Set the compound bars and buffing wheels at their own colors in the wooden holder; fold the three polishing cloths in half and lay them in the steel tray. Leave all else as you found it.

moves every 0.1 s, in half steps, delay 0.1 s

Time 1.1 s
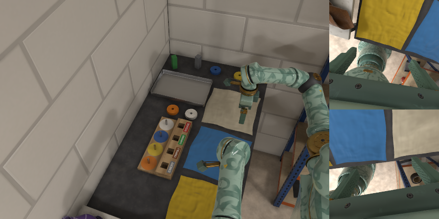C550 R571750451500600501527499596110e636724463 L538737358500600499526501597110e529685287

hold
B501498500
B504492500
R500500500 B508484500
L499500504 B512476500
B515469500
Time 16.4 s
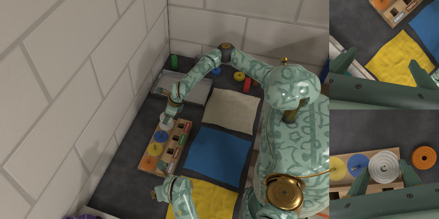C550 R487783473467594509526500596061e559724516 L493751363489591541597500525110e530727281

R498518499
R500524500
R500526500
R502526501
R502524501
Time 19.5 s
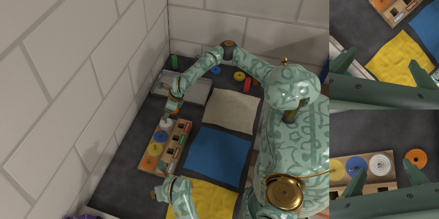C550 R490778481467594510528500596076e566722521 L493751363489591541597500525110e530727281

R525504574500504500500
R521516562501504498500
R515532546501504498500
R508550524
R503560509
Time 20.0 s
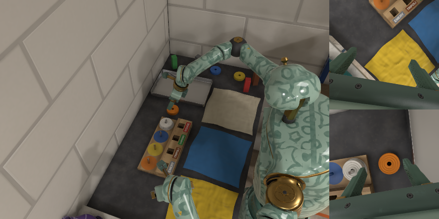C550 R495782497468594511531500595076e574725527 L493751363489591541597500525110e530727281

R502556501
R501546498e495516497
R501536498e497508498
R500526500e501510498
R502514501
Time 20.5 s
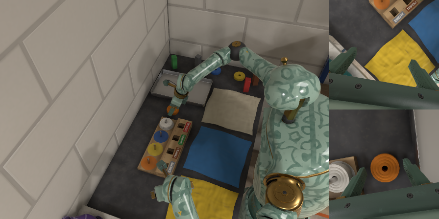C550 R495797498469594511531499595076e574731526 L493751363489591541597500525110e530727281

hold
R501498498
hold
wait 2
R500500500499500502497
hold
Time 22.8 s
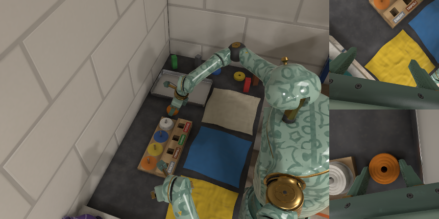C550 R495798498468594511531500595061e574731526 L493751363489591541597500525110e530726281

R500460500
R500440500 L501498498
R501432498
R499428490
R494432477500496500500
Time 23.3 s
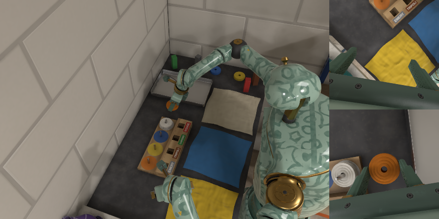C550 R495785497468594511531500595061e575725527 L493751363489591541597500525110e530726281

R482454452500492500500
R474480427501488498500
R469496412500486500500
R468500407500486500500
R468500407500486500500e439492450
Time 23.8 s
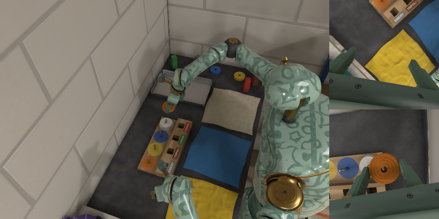C550 R489777480467594508522500598061e562722518 L493751363489591541597500525110e530726281

R467498409500486500500
R467500409499486502500
R468500407499486502500
R470500408500484500500
R470498408500484500500
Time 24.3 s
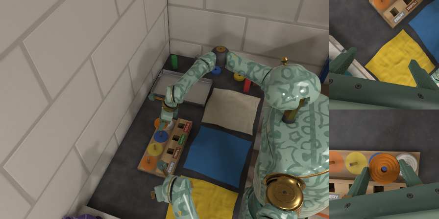C550 R479777455467594504509499600061e547721502 L493751363489591541597500525110e530727281

R467498409499486502500
R469498410499486502500
R471500414499486502500
R474502420499488502500
R478506435499492502500
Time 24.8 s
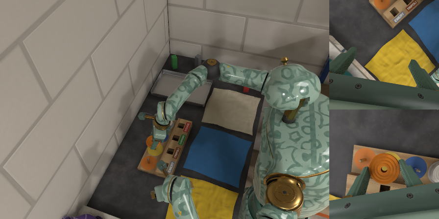C550 R471777431467594499496500600061e537723483 L493751363489591541597500525110e530727281

R481510449501494503500
R487514465
R494516477
R499510490
hold
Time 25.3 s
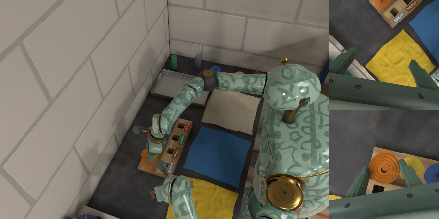C550 R467781420466594498492499600061e535726474 L493751363489591541597500525110e530727281

hold
hold
R498504499
R497510501
R498516499
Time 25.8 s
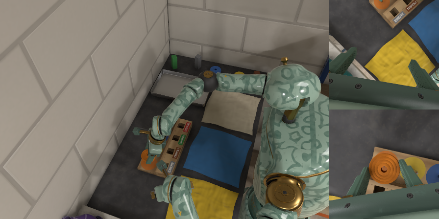C550 R467782420466594498492499600061e535727473 L493751363489591541597500525110e530727281

R500518500
R500522500
R502526501
R500528500
R500524500
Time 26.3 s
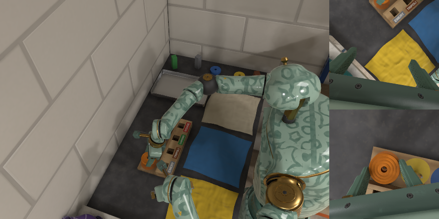C550 R467788420466594498492499600061e535731473 L493751363489591541597500525110e530727281

R503520499
R502516501
R502512501
R500510500
hold
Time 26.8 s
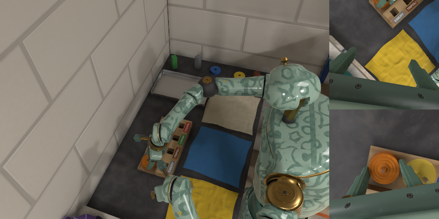C550 R467793420466594498492499600061e535733472 L493751363489591541597500525110e530727281

hold
hold
hold
R502498501500500500515
hold
hold
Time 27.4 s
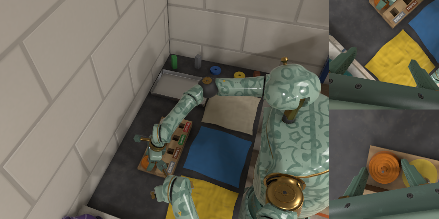C550 R467794420466594498492499600076e535733472 L493751363489591541597500525110e530727281

hold
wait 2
R501480498
R503460499
R503442502
R504432508e499456512
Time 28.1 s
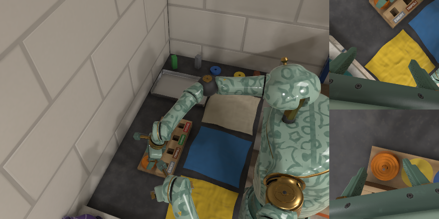C550 R467788420466594498492499600076e535731473 L493751363489591541597500525110e530727281

R514434522498504499500
R528442538500510500500
R539460560500516500500
R548476575501520498500
R554486584501522498500
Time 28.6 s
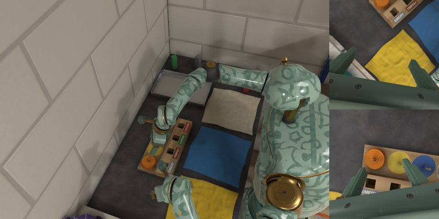C550 R473774430465594501501500600076e538721483 L493751363489591541597500525110e530727281

R558488586499522497500
R561490589499522497500
R559488588501522498500
R558488586501522498500
R559488588501522498500
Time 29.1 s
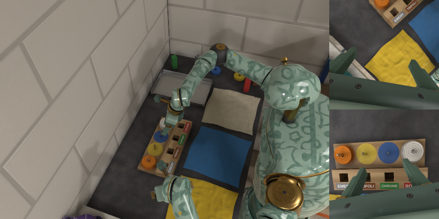C550 R490770455467594508523500597076e552714508 L493751363489591541597500525110e530727281

R558490589501522498500
R558490589501522498500
R558488586501522498500
R558488586501522498500
R559490588501524498500
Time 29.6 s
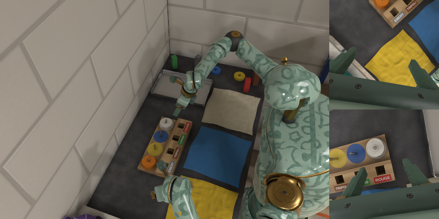C550 R504767476469594514540500592076e567712521 L493751363489591541597500525110e530727281

R559494588498524499500
R557498588500524500500
R557502588501524498503
R557504588501524498500
R556504590501524498500
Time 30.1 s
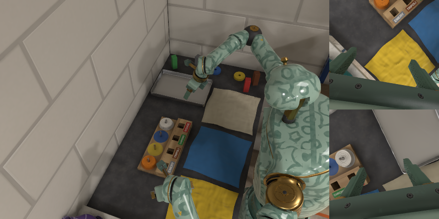C550 R521766502473594521561500580079e594715534 L493751363489591541597500525110e530727281

R557506588501524498500
R555506587500524500500
R555506587500524500500
R556504590503524499503
R557504588503524499500
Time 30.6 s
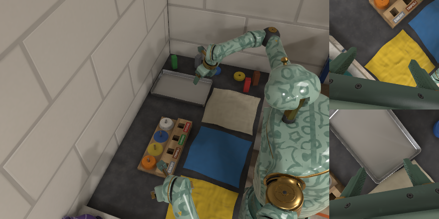C550 R535768524478594525575500566079e612720536 L493751363489591541597500525110e530727281

R555506587500524500500
R555506587500524500500
R555504587501524498500
R552502580501522498500
R548504575500520500503
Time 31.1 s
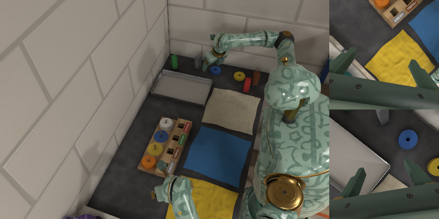C550 R550769548484594529588500548082e629725535 L493751363489591541597500525110e530727281

R542504564502518501500
R535502552503516499500e520510492
R527500539501512498500e512510493
R517500528500508500500e508506496
R509500516e505500496
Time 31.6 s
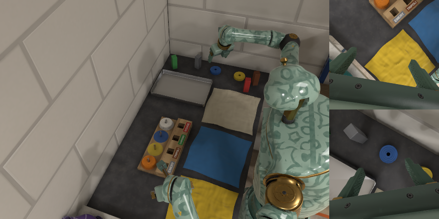C550 R560770563489594531594500534085e636728532 L493751363489591541597500525110e530727281

Re498500499
hold
hold
hold
hold
R501510503
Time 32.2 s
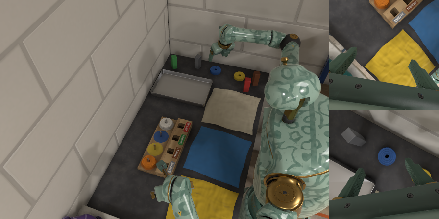C550 R560770563489594532594500534085e636728532 L493751363489591541597500525110e530727281

R500524507500500500497
R499536512
R498544513500500500497
R499552516
R498558518
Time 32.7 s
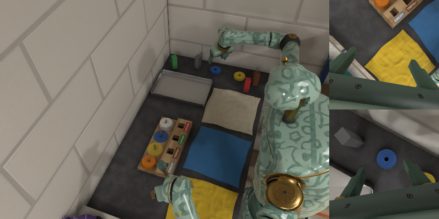C550 R560779566489594532594499534079e636728533 L493751363489591541597500525110e530727281

R498558513
R499554509
R499548504
R502540501
R501528498
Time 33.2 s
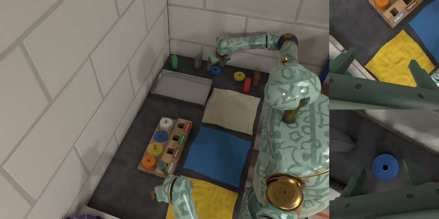C550 R559793569489594532594499534079e633727533 L493751363489591541597500525110e530727281

R501520498
R500510500
hold
hold
hold
R501498498500500500497
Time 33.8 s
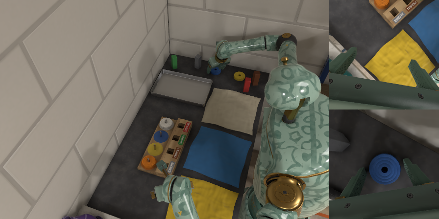C550 R559798569489594532594499534079e632727534 L493751363489591541597500525110e530727281

hold
R502500501500500500497
R502500501
R500500500500500500497
hold
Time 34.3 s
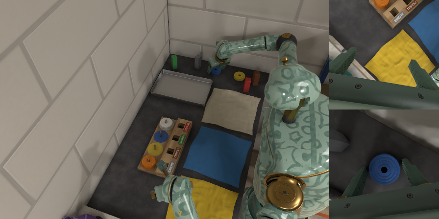C550 R559798569489594532594499534070e632727534 L493751363489591541597500525110e530727281

R501498498500500500497
hold
R500498500500500500497
hold
R500500500500500500497
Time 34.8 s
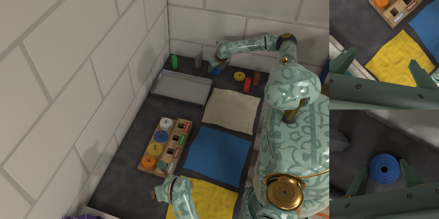C550 R559798569489594532594499534064e632727534 L493751363489591541597500525110e530727281

hold
R503500499500500500497
hold
R500500500500500500497
R500500500
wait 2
R501480498
R502456497502500501497
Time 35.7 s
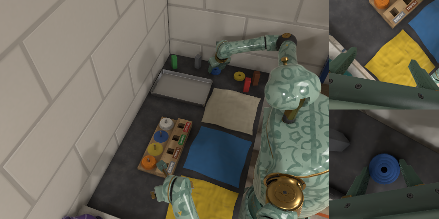C550 R559797569489594532594499534062e633727533 L493751363489591541597500525110e530727281

R503436492e516506491
R502424489e512506496
R496416485500498500500e506500499
R491418474498494499500e497496501
R473440453498486499500
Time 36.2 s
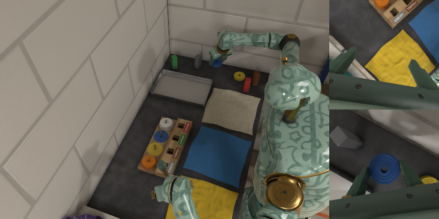C550 R559779566488594532594500535062e636728533 L493751363489591541597500525110e530726281

R455468434500478500500
R443486419501472498500
R438492413500470500500
R437496410500470500500
R437496410500470500500
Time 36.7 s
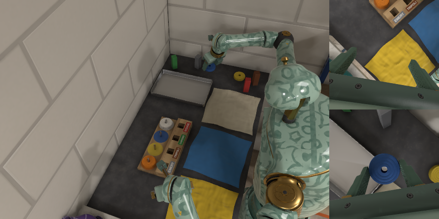C550 R543772544481594529582499558062e625724535 L493751363489591541597500525110e530726281

R439496411498470499500
R438496413497468501500
R437496410499468502500
R437496410499468502500e423476497
R439496411500468500500
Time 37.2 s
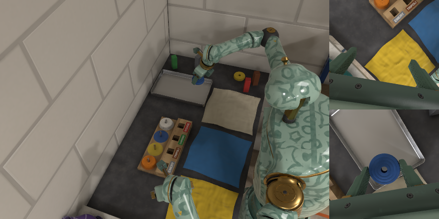C550 R528771522474594522564499577062e611720536 L493751363489591541597500525110e530726281

R439496411500468500500
R439500411497466501500
R438504413497466501500
R438508413499464502500
R436508412499462502500
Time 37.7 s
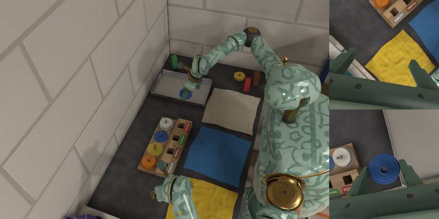C550 R508772496469594512533499594062e584716531 L493751363489591541597500525110e530726281

R436508412499462502500e422498465
R436508412499464502500e422498458
R436508412501464503500
R438508413501464503500
R443510419499466502500
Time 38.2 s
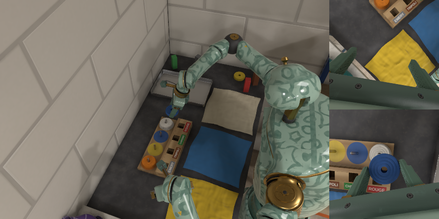C550 R491775471466594501499499600062e563716519 L493751363489591541597500525110e530726281

R448510427499470502500
R456514440499476502500
R466518453499482502500
R480520472
R488520485
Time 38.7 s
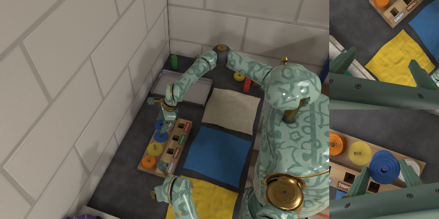C550 R481779457467594493480500598062e553720509 L493751363489591541597500525110e530726281

R494514494
hold
hold
hold
hold
R503502499
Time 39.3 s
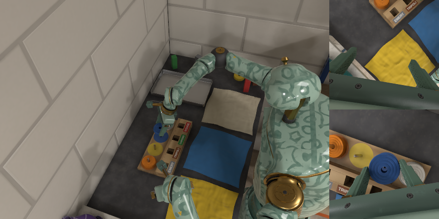C550 R480781455467594493480500598062e551722507 L493751363489591541597500525110e530726281

R504508501
R504516501
R503520499
R501524498
R500526500
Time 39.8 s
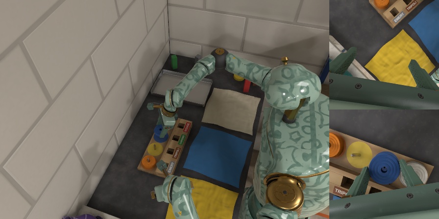C550 R480786455467594493480500598062e551725507 L493751363489591541597500525110e530726281

R500526500
R503526499
R503522499
R500516500
R502512501
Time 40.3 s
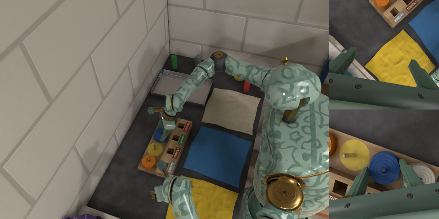C550 R480793455467594494480500598062e551729507 L493751363489591541597500525110e530726281

R502508501
hold
hold
R501500498
hold
R500498500500500500508
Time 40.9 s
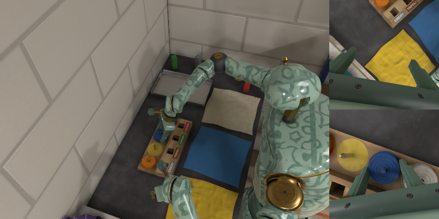C550 R480794455467594494480500598062e551730507 L493751363489591541597500525110e530726281

hold
hold
hold
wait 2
R503480499500500500503
R503458499500500500505
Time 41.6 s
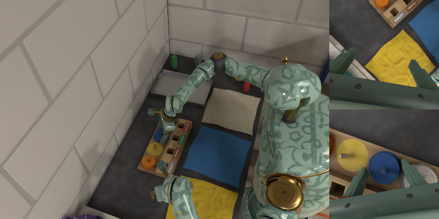C550 R480793455467594493480500598073e551729507 L493751363489591541597500525110e530726281

R503438502
R507432507501502498500
R522434522499510497500
R538444540499518494500e533456534
R557462559500526493500e544458542
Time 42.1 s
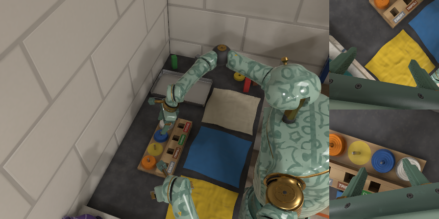C550 R485776460468595495487501599075e555718512 L493751363489591541597500525110e530727281

R569478573500534493500
R573484578498536492500
R577486580499536490500
R577486580499538490500
R578486578498538492500
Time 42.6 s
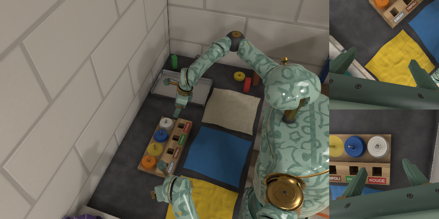C550 R504771480474596504520501598075e573712525 L493751363489591541597500525110e530727281

R576484577498536492500
R578484578499536490500
R578486578499538490500
R576486577498538489503
R578488574497536491500
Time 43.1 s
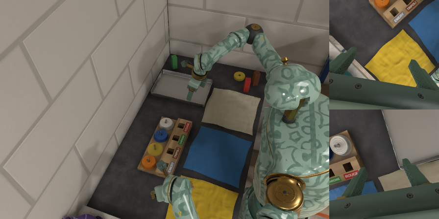C550 R522767499482598509548501588075e590711532 L493751363489591541597500525110e530727281

R582492569496536492500
R587496565494538494500
R589498561494538494504
R589500561494538494500
R587500560494536494500
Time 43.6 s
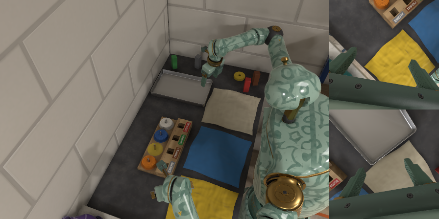C550 R545765516490599508575502566082e615718536 L493751363489591541597500525110e530727281

R587500560494536494500
R587500560494538494505
R587498560494538494500
R588500559494536494500e568542473
R583500555496534495500
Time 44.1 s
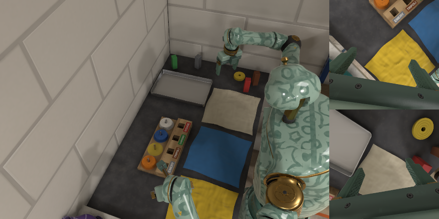C550 R570765534496600504594502535087e641732530 L493751363489591541597500525110e530727281

R576500553496532495500
R566500546496528495500e546494478
R555500537495524497503e539480481 Le503492499
R542500528497518498500e529478486 Le502496497
R529500522499512497500e522484488
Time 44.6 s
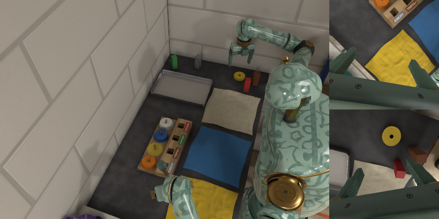C550 R586765544499600500599501512090e651732525 L493751363489591541597500525110e531726281

R514498512499506497500
hold
R503500499
hold
R502502501500502500497
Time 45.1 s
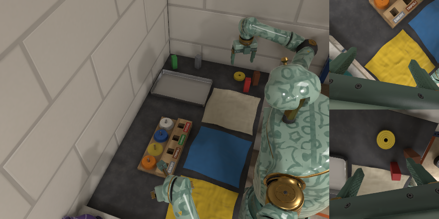C550 R589765546501600499600499509090e654730524 L493751363489591541597500525110e530726281

R501510506500504500500
R504520512500506500496
R505532518502508501500
R507540522502510501497
R509548526500512500500e503522495 Le500502500
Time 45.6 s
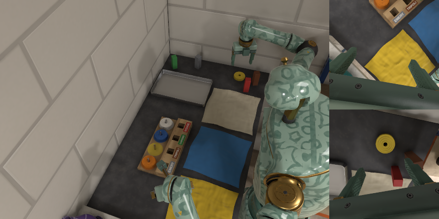C550 R589771549500600500600500503080e654731524 L493751363489591541597500525110e530726281

R509554526500512500496e501526496 Le501502498
R507558522502510501500e502524494
R504560515502506501500e502522494
R503558507e501518496
R502554501e501516496
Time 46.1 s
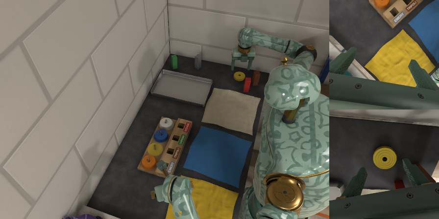C550 R591786555501600500600499495076e655737522 L493751363489591541597500525110e530726281

R500548500e501516496
R500540500e499512497
R500530500e499512497
R500520500
R501508498
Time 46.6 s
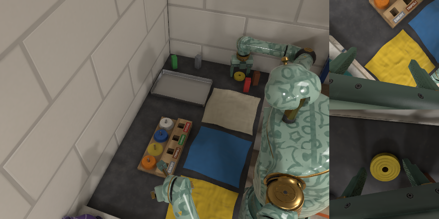C550 R591798555501600500600499495076e655741522 L493751363489591541597500525110e530726281

R503502499
hold
hold
R500498500500502500497
hold
